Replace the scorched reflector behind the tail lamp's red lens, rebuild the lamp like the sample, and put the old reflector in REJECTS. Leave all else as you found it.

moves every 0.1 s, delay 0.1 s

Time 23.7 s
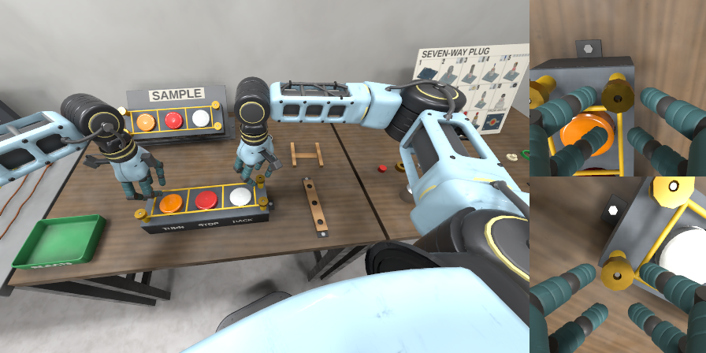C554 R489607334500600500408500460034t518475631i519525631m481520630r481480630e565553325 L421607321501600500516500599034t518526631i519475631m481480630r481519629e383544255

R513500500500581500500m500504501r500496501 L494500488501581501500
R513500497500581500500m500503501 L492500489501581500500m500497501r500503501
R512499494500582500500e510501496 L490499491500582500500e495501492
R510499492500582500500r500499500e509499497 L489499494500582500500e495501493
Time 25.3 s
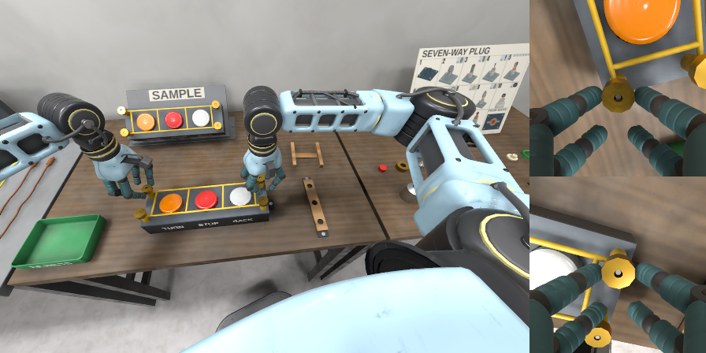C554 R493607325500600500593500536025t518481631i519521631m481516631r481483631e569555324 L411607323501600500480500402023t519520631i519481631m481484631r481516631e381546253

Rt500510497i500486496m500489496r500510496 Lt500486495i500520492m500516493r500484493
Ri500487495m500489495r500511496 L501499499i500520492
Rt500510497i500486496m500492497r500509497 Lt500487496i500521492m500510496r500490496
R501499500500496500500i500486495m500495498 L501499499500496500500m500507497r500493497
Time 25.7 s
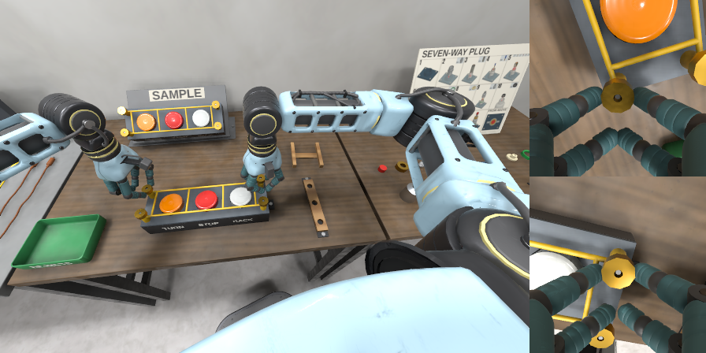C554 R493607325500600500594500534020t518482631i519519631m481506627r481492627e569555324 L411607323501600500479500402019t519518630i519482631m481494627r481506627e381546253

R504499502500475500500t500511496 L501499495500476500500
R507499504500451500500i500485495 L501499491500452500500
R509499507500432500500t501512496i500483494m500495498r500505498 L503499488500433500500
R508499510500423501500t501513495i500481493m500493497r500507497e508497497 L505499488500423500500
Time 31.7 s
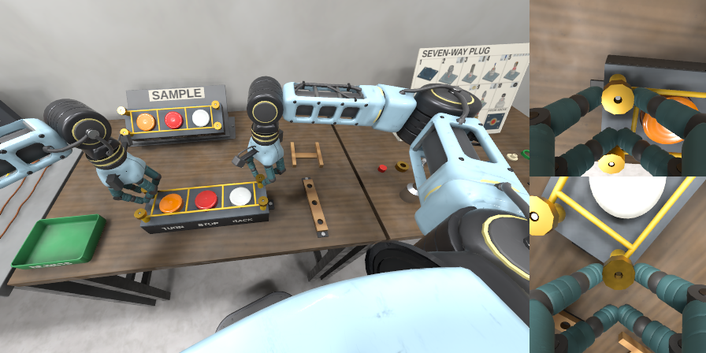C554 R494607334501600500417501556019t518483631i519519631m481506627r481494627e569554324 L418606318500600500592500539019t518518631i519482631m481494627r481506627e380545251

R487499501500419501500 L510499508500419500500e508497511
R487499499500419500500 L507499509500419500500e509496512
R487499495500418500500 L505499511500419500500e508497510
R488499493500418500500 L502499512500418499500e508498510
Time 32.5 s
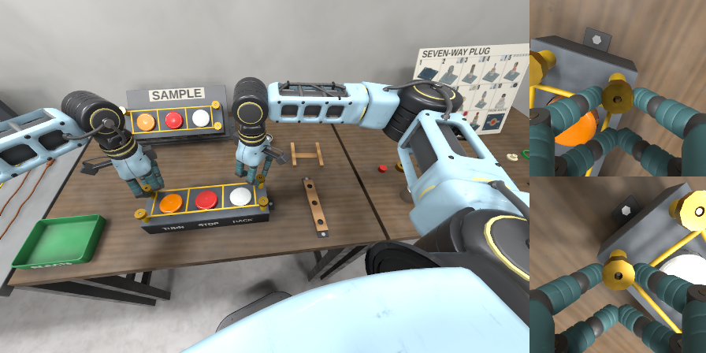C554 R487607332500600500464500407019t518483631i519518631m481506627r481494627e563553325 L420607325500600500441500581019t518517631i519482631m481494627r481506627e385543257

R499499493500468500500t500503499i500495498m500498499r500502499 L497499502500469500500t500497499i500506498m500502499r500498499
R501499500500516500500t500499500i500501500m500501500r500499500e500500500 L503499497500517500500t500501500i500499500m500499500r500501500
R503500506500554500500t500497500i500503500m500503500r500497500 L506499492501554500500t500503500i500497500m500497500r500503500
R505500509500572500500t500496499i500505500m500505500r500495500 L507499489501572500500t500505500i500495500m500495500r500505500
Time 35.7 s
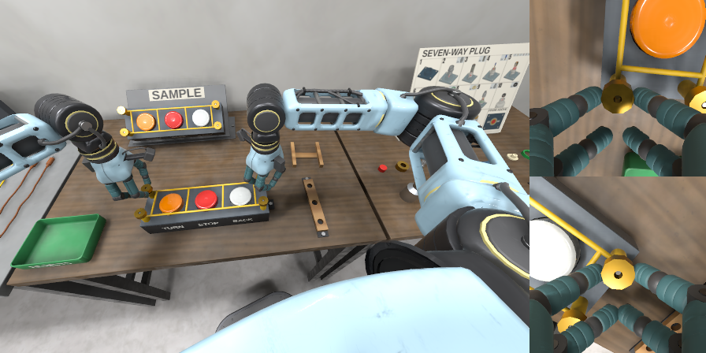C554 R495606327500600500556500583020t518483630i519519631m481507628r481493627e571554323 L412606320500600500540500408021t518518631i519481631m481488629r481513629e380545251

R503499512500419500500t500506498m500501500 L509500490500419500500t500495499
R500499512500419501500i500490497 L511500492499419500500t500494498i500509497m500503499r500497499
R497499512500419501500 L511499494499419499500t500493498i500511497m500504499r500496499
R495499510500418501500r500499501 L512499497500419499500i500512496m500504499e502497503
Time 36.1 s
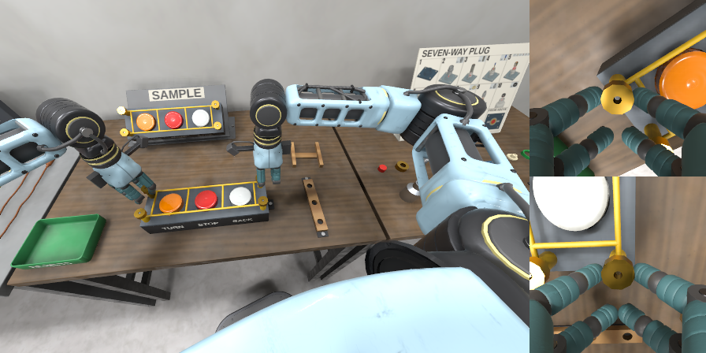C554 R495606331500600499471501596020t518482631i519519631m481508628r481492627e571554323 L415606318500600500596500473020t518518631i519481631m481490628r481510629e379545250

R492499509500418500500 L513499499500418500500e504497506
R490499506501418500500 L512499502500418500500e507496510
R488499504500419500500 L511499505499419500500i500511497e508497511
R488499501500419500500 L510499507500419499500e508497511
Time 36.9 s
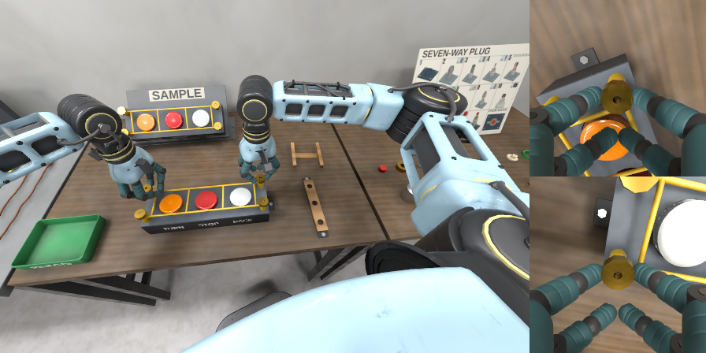C554 R489607334500600500414500450020t518482631i519518631m481508628r481491628e565554325 L421606322500600500505500600020t518517631i519481631m481493628r481508628e383543255

R492499488500418500500 L497499511500418500500e507497508
R495499487500419500500 L494499510500419500500
R498500486500419500500 L492499508500419500500
R501499486500419500500 L490499506500419500500
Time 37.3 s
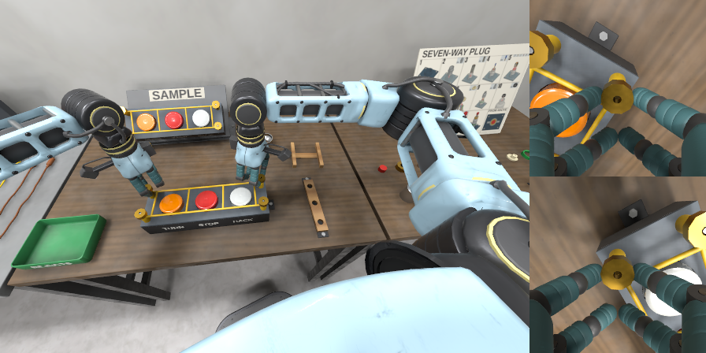C554 R486607330500600500486500401020t518482631i519518631m481508628r481491628e563552326 L419606326500600500425500566020t518518631i519481631m481493628r481508628e385543257

R504499486500419500500 L489500504500419500500
R506499487500419500500 L488500501500419500500
R509499489500419500500 L488499498500419500500
R511499491500419500500 L489499495500418500500e496495494
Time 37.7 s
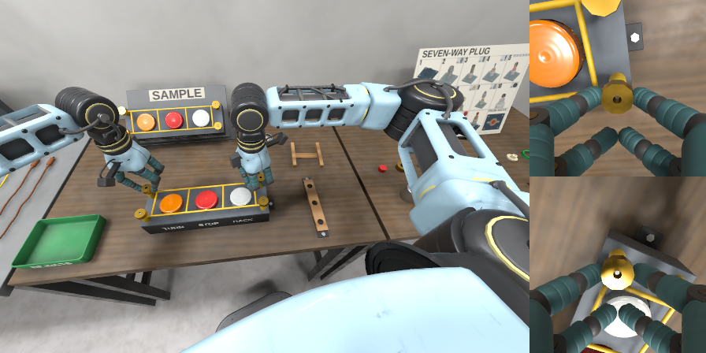C554 R488607327500600500568500427020t518482631i519518631m481508628r481491628e564553325 L415606327500600500402500482020t518518631i519481631m481493628r481508628e385543257

R512499493500423500500 L490499493500422500500
R509499496500443500500 L493499494500443500500
R505497497 L496497496
R503489499 L499489498
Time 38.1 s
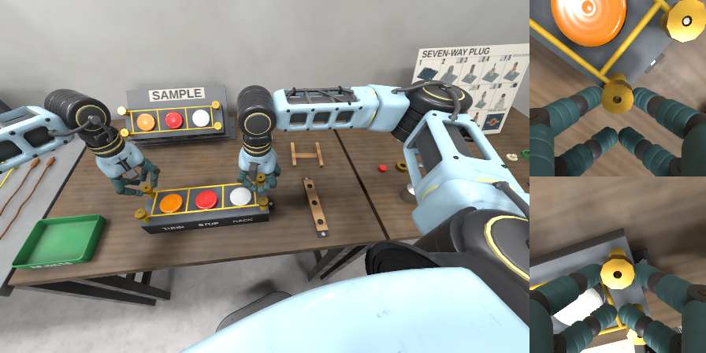C554 R490606325500600500599500487020t518482631i519518631m481508628r481491628e567553325 L412606325500600500435500424020t518518631i519481631m481493628r481508628e383541255

R500481501500500500500 L497481499500499500500t501495498i499510496m500498500r500501500
R495476509500523500500e493487503 L485476500500521500500t501494498i499511496m500499500
R489476518500546500500 L470476500500544500500t500496499i499508497m500496501r500503501
R483483529500565500500 L455483501500562500500t500497499i499506498m500496502r500504501
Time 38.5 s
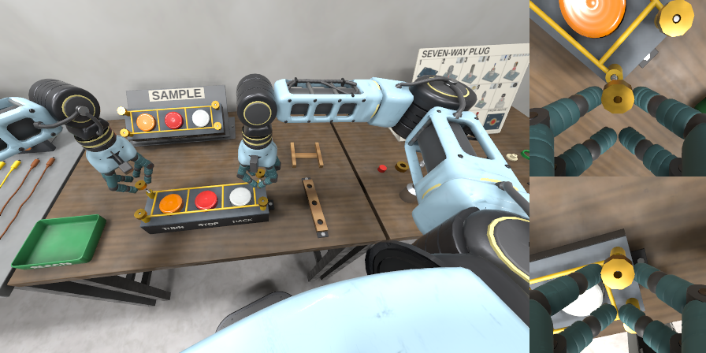C554 R489600328500600500596500470020t518482631i519518631m481508628r481491628e565550325 L408600325500600500424500435020t519518631i519482631m481491628r481509628e382539253

R478491536500574500500 L444492501500571500500t500496499i500508497m500498501r500502501
R476498541500578500500e471498507 L439501501500574500500t500495499
R475503542500579500500e470500506 L439510501501575500500t500494498i500510496m500502499r500498499
R477512540501579500500e470502504 L446523501501576501500t500493498m500503499r500497499
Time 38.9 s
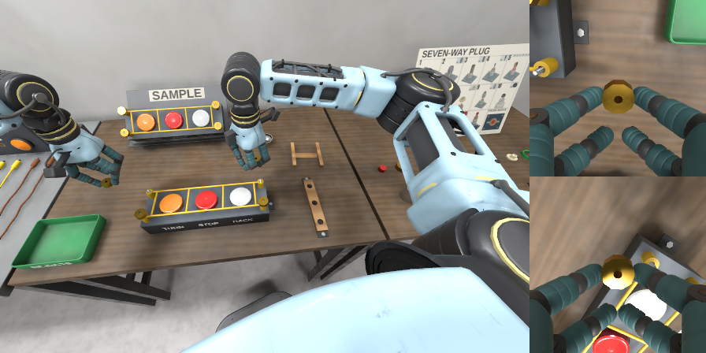C554 R482599340500600499542499409020t518482631i519518631m481508628r481491628e557549327 L390599326501600500400501508020t519519631i519482631m481489629r481511629e380541250

R480521536501579500500e472507503 L455536500501576501500i500510497m500503499r500497499
R484532528501579500500e476511502 L469548500501576501500
R489541520501579500500 L482556499501574501500
R494547511501580500500 L492556499501569501500
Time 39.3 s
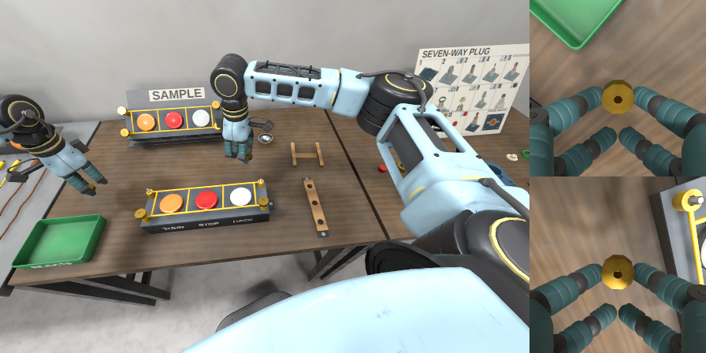C554 R476607350501600499458499409020t518482631i519518631m481508628r481491628e550552328 L379612327502600500439501579020t519518631i519482631m481492628r481509628e380548251

R498549505501579500500 L498550499501559501500
R501547500501573500500 L501537499501541501500
R502541499501563500500 L501525499
R501531499501543500500 L501513499
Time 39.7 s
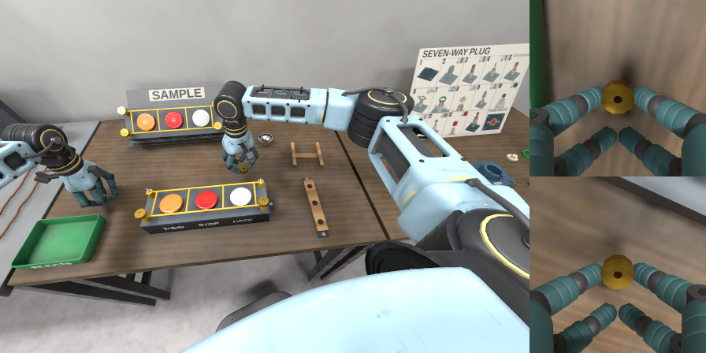C554 R476622352500600499405500469020t518482631i519518631m481508628r481491628e548559327 L378626327501600500487500599020t519518631i519482631m481492628r481509628e381554252

R501521499501524500500e496508499 Lt500494498i500509497m500499500r500501500
R501512499 Lt500497499i500506498m500496501r500504501
Lt500496499i500507498m500497501r500503501
Lt500495499i500508498m500499501r500501501
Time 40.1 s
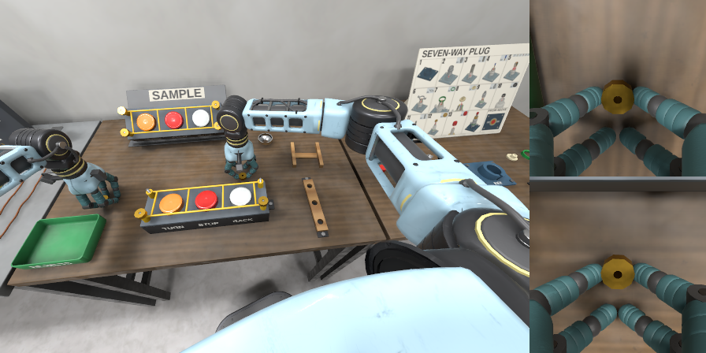C554 R476627352500600500401500490020t518482631i519518631m481508628r481491628e547561327 L377627327500600500489500599020t519518631i519482631m481490629r481511629e381555252

Ri500492497 L501502499500500500500i500509497m500501500r500499500
Lt500494498i500511497m500503499r500497499
Lt500493498
Rt500505499i500494499 Lt500495498i500508497
R500501499500500500500t500501500i500498500 L501501499t500498499i500503499m500499500r500501500
R500500499t500499500i500501500m500501500r500499500 Lt500501500i500499500m500497501r500503501
Rt500497500i500503500m500503500r500497500 Lt500503500i500496500m500495501r500505501
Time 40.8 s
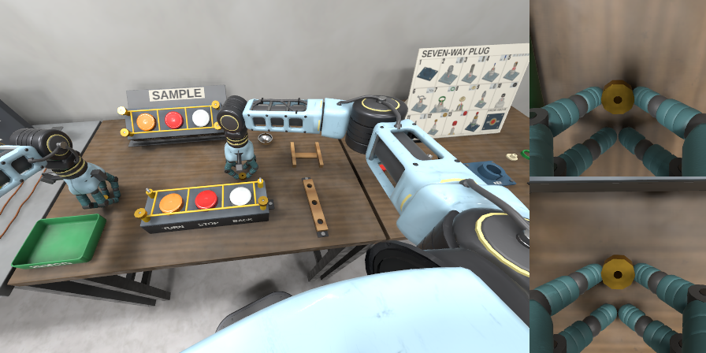C554 R476627352500600500401500490021t518482631i519519631m481508628r481491628e547561327 L377627327500600500490500599020t519518631i519482631m481492628r481509628e381555253

Rt500495500i500505500m500506500r500494500 L501499499t500505500i500494500m500493501r500507501
R501494499t500492500i500507500m500512502r500488502 L501495499t500508500i500492500m500488501r500511501
R501487499500503500500t500492500i500508500m500512502r500488502 L500488499500503500500t500508501i500491501m500489502r500511502
R501471498500520500500t500496500i500504500m500510502r500490502 L501477499501521500500t500504501i500497501
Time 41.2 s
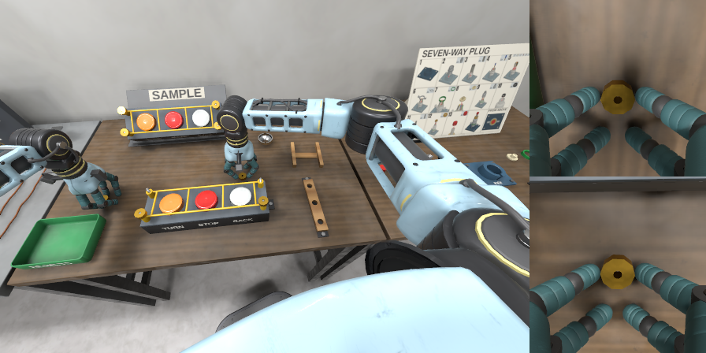C554 R476626352500600500400500490032t518475631i519524631m481516629r481484629e548560327 L378626327500600500490500599033t519525631i519475631m481482630r481518630e381554252

R502457496500540500500t500501500i500500501m500506502 L502468498501541500500t500500501i500501500m500495501r500505501
R505447490500556500500m500504502e507480502 L504462497500558500500t500498500i500502500e498483497
R508445483500565500500e512478501 L507460496500568500500r500502500e499481497
R513449473500569500500i500499500r500499501 L511461493500572500500i500501500
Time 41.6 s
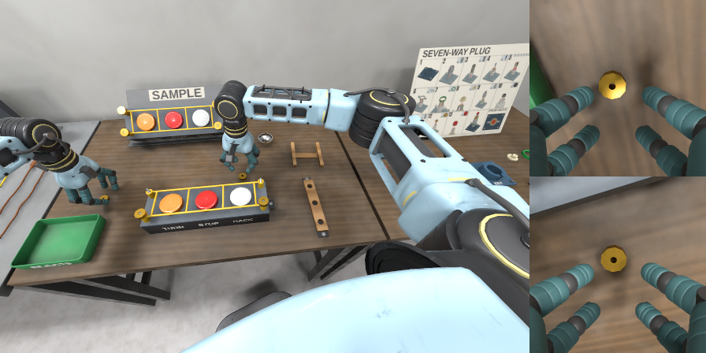C554 R476613350500600500405500532035t518475631i519526631m481524631r481476631e551555328 L378617327500600501533499594035t519526631i519474631m481476631r481524631e380549250

R518457464499570500500 L516463490500573500500
R522468455499571500500 L522467487500574500500
R525478448499571499500 L527472484500574500500
R527487444499572499500e527496495 L531479482500574500500
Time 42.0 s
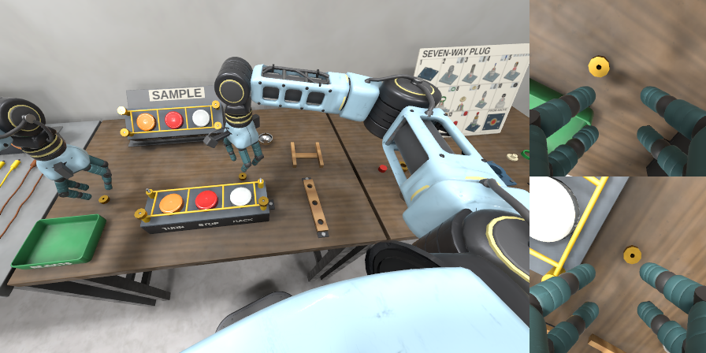C554 R481600339499600500455499589034t518475631i519525631m481525631r481475631e558552327 L383605324500600500591500541034t519525631i519475631m481476631r481525631e377545246

R528494442499572499500e525498494 L533485481500574500500
R528498442499572500500e524498494 L535491480500574500500
R527502443499571500500 L536495479500574500500e496500492
R524511450499568500500 L537498478500574500500e497501494
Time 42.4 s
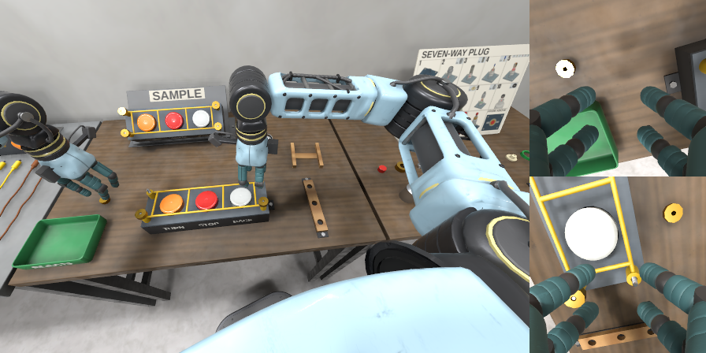C554 R489598321500600501532499595034t518475631i519525631m481525631r481475631e567551325 L393601318500600501592500461034t519525631i519475631m481476631r481525631e375544243

R519520460499562500500 L537498479500574500500e497497493
R513525473499544499500 L538500479500574500500
R507524486499525499500 L537501479500573500500
R503516494 L533506481499570500500
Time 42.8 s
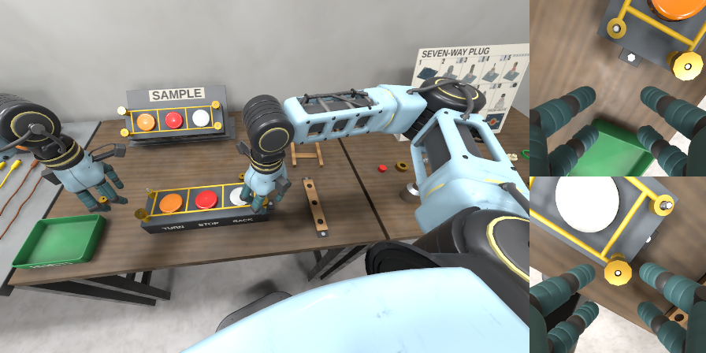C554 R495604309500600501581500558034t518475631i519525631m481525631r481475631e570553324 L405600312500600501534501406034t519525631i519475631m481476631r481525631e374543241

R501509497t500505501i500494500m500494500r500506500 L527511484499564500500
Rt500511501i500490500 L518516489499546499500
R500502499i500495500m500494500r500506500 L509518494
R500501499i500494500m500494500r500506500 L504514497
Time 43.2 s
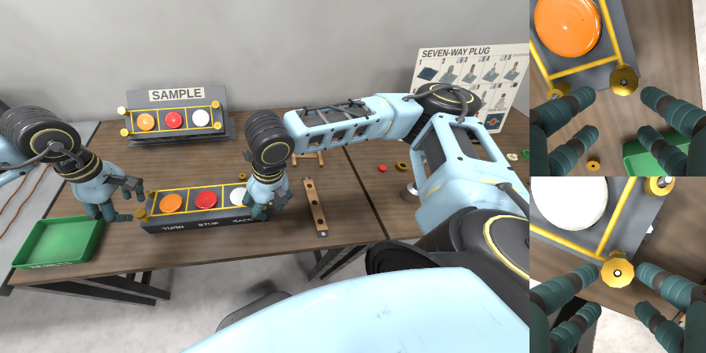C554 R495607308501600500584499554022t518481632i519520631m481520631r481480631e570554324 L413604307500600500471500404034t519525631i519475631m481476631r481525631e374546241

Rt500504498i500494498m500495498r500505498 L501508499t500494500i500506500m500505500r500494500
Rt500508496i500486495m500489496r500511496 L501504499500501500500t500498500i500502500m500502500r500498500
Rt500513494i500479491m500484493r500516493 Lt500494498i500509498m500509498r500491498
Rt500514494i500478491m500485493r500515493 Lt500495500i500505500m500504500r500495500
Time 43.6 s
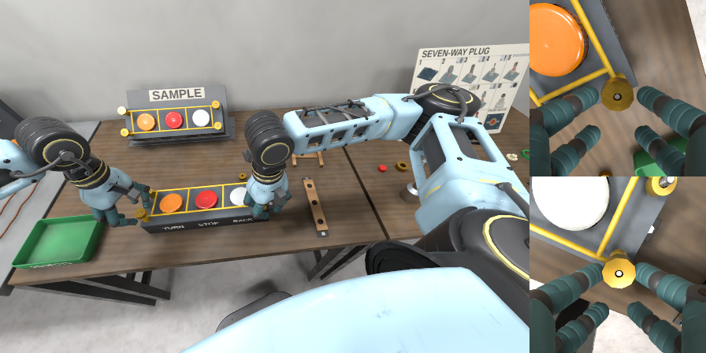C554 R495607308501600500584499554020t518482631i519519631m481512629r481488629e570554324 L413607307500600500465500406028t519522631i519478631m481478631r481522631e374547241

Lm500504500
Rt500513495m500494497r500506497 Lt500502501i500498501m500503501r500497501
Lm500503501r500497501
Lt500494498i500508497m500505498r500494498
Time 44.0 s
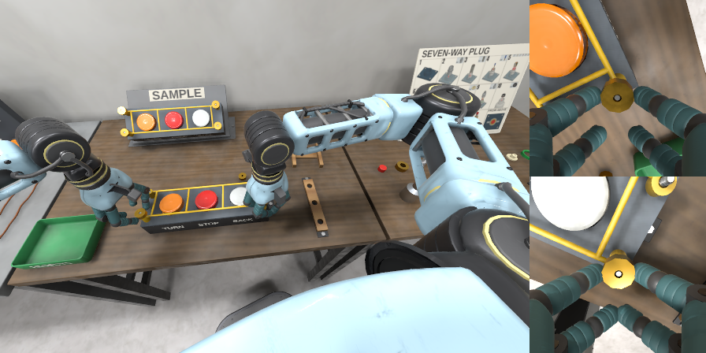C554 R495607308501600500584499554019t518483631i519518631m481506627r481494627e570554324 L413607307500600500465500406025t519521631i519479631m481484631r481516631e374547241

Lt500488496i500517494m500512495r500488495
Lt500485495i500522492m500516492r500483492
R503500501500487501500 L500499497500487500500m500513494r500487494
R505500504500463501500 L500499493500463500500
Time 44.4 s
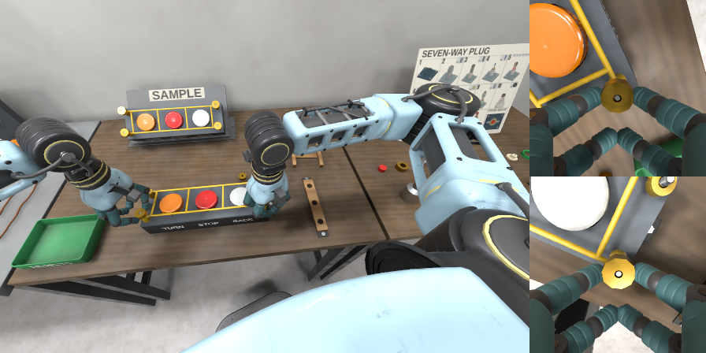C554 R495607309501600500583500556019t518483631i519518631m481506627r481494627e570554323 L413607306500600500468500405020t519517631i519482631m481494627r481506627e374547241

R507500507500441500500 L501499490500440500500m500507497e497499493
R507500509500427500500 L502499488500427500500e497496492
R505500511500421500500 L504499488500421500500
R502499512500419500500 L507499489500420500500
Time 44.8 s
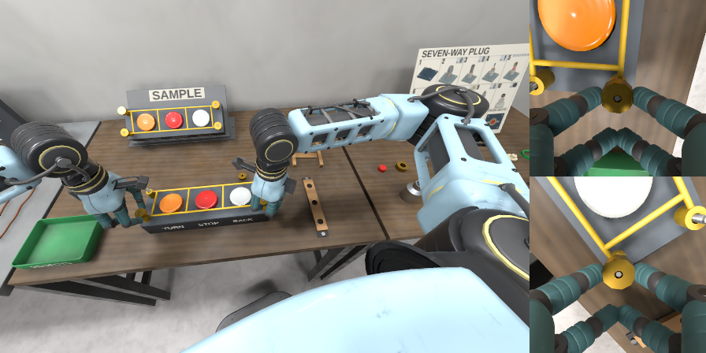C554 R497607311500600500537500593019t518483631i519519631m481506627r481494627e572554323 L413607304500600501527500404019t519517631i519482631m481494627r481506627e373546239

R499499512500419500500 L509499490499419499500
R496500512500419500500e497498501 L511499492499419499500
R493500510500419500500e494496503 L512499495500418499500
R491500508500418500500 L513499497500418500500
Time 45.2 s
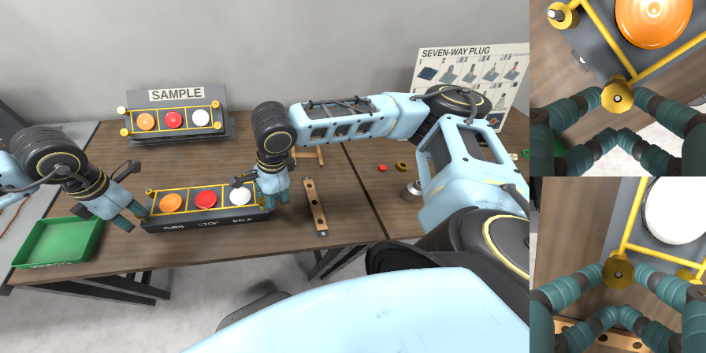C554 R497608315500600500441500581019t518483631i519518631m481506627r481494627e572554323 L416607301500600500596500471019t519517631i519482631m481494627r481506627e373546238

R489500506500418500500 L513499500500418500500e504498509
R487499503500418500500 L512499503499419500500
R487499500500418500500 L511499506500419499500
R487499497500418500500 L510499508500418499500
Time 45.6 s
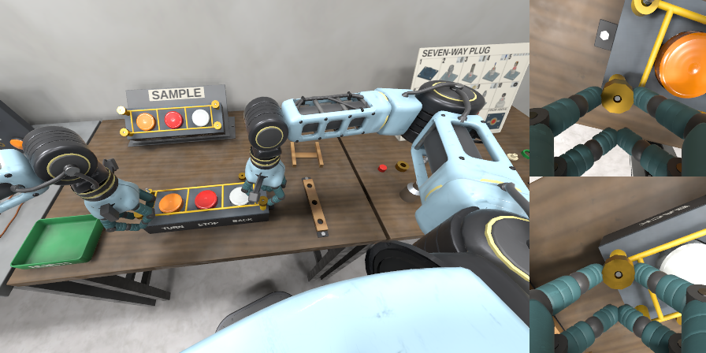C554 R493607317500600500401500516019t518483631i519518631m481506627r481494627e570553323 L420607301500600500588500547019t519517631i519482631m481494627r481506627e374545240

R488500494500418500500e486500504 L507499510500418500500
R489500491500419500500e486499504 L505499511500418500500
R491500489500419500500e489496504 L502500511500419500500
R493500487500418500500 L499500511500419500500
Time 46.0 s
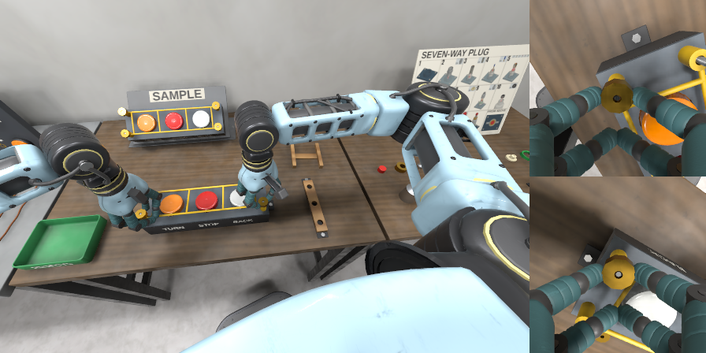C554 R489608316500600500434500425019t518483631i519518631m481506627r481494627e565553325 L423608305500600500506500600019t519517631i519482631m481494627r481506627e376545244

R496499485500418500500 L496499511500419500500e503500506
R499499485500418500500 L494499510500418500500e504498507
R502500485500418500500 L492499508500418500500e501497502
R505500485500419500500 L490499506500418500500e500499500
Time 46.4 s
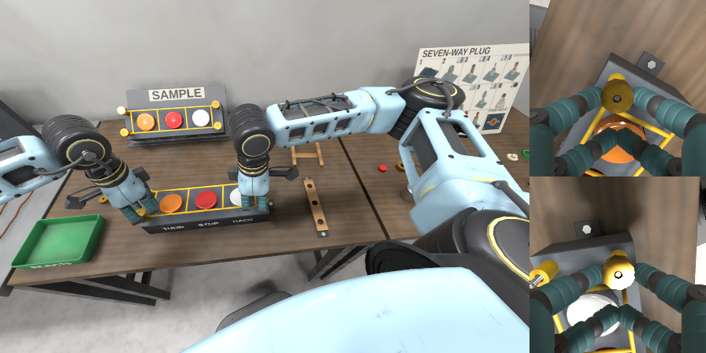C554 R488607312500600500507500400019t518483631i519518631m481506627r481494627e563552326 L421607308500600500434500575019t519517631i519482631m481494627r481506627e377545246

Rt500506498i500489496m500497499r500503499 L493499503500445500500t500493498i500511496m500504498r500496498e500499500
R502499497500493500500t500501500i500501500m500501500r500500501 L500500499500493500500t500499500i500499500m500501500r500501500e501501502
R499499504500537500500t500498500i500503500m500502500r500498500 L506500496500538500500t500502500i500498500m500498500r500502500
R498500509500565500500t500497500i500505500m500504500r500496500 L510500493500565500500t500504500i500496500m500496500r500504500
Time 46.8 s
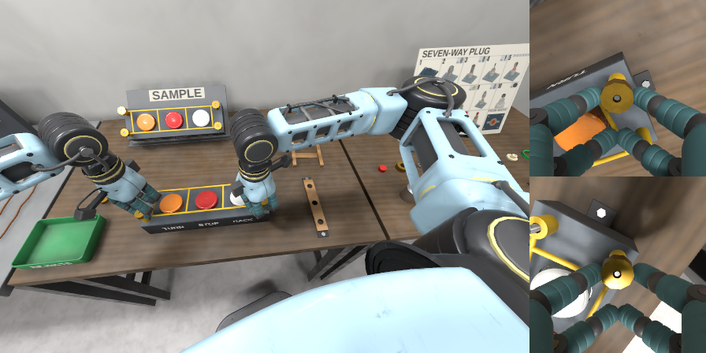C554 R489607310500600500545500411023t518481631i519519631m481508627r481493628e563552326 L420607309500600500410500544023t519519631i519480631m481493627r481507627e377545246

R499500511500576500500t500494499i500507500m500510501r500489501 L510499491501576500500t500507500i500494500m500489502r500511502
R501500511500580500500t500494500i500504500m500512503r500487503 L508499489501580500500t500507500m500487503r500513503
R504500511500581500500t500497500m500512503r500488503 L505499487501581500500t500503500i500498500m500488503r500512503e497500494
R506500510500581500500m500508503r500492502e507500498 L502500486500581500500m500492502r500508502e497499494
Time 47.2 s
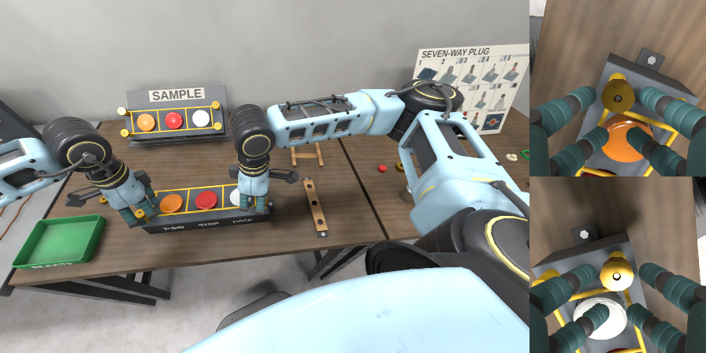C554 R488608314500600500473500404034t518475631i519525631m481517629r481483629e564553326 L422607307501600500464500593034t519525631i519475631m481483629r481517629e376546245

R508499509500581500500m500505501r500495501e508500497 L499500486500581501500t500499500m500495501r500505501e497499493
R510499507500581500500m500503501r500497501e511499497 L497500487501581501500m500497501r500503501e495499490
R512499504500582500500r500498501e512499496 L494499488501581500500
R513500502500582500500 L492499490500581500500
